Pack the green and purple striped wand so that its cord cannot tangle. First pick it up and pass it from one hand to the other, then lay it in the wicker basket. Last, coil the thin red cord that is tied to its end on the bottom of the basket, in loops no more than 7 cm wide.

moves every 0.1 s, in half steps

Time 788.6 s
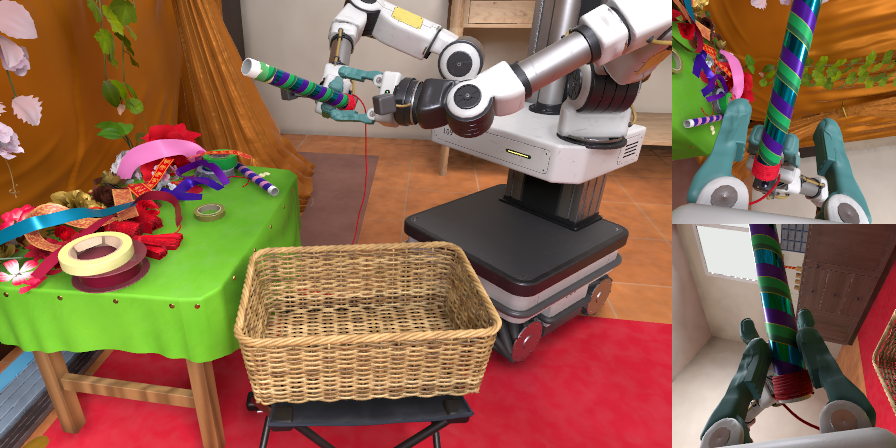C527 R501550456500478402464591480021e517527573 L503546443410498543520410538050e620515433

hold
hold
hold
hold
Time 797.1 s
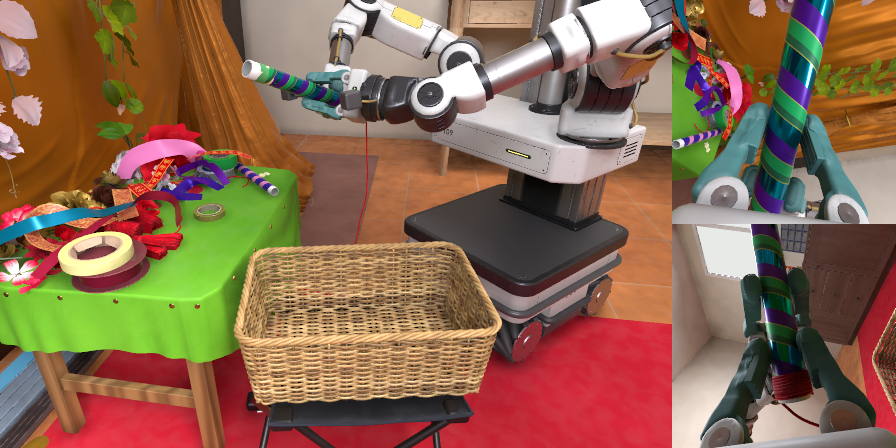C527 R501551456500478402464591480021e517527573 L491546448408498540519410539023e611519433

hold
R499502497
hold
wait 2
R499502502
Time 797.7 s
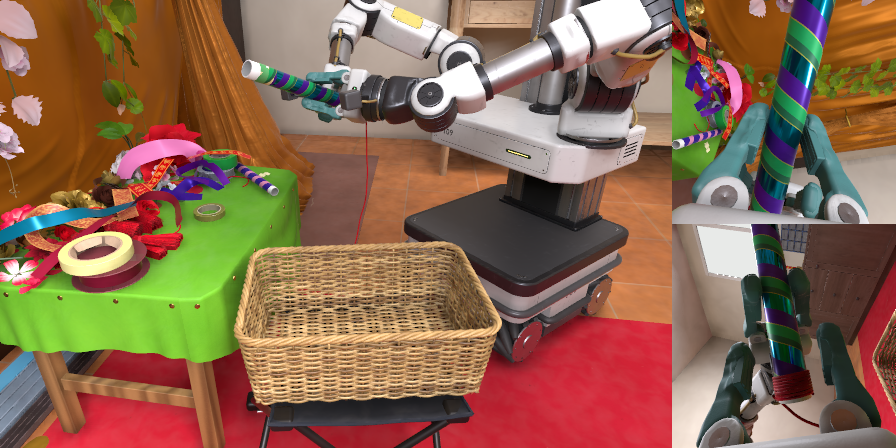C527 R501550456500478402464591480050e517527573 L491546448408498540519410539023e611519432

R500504511e503506520
R499510523e503512536 L501502496499500497500
R498516538503500499500e507512546 L506506491496500494500
R492522551507498499500e515498549 L510510487489500489500
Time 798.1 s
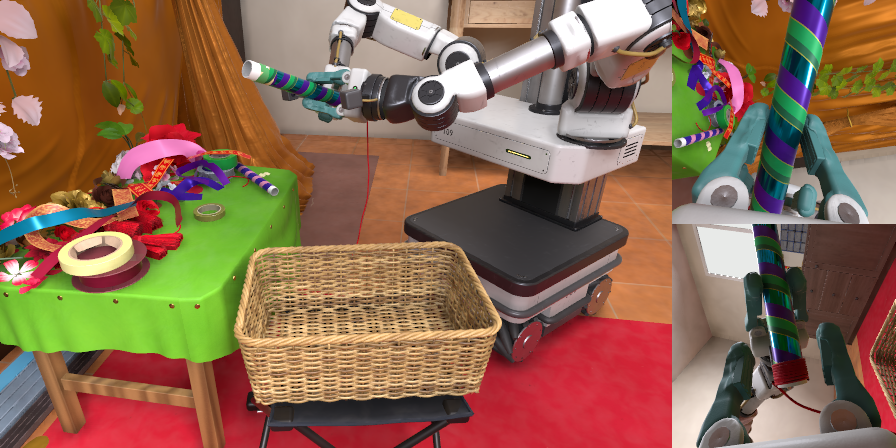C527 R500552460500479402464591480050e518528578 L491546447408500540518410541023e611518433

R486532555514494497500e520482541 L515518478482498482500
R479542552519490495500e523470524 L520524471472498474500
R472552543526488493500e518472509 L528530464464496466500
R467556534531486493500e511478500 L531532454460496465500
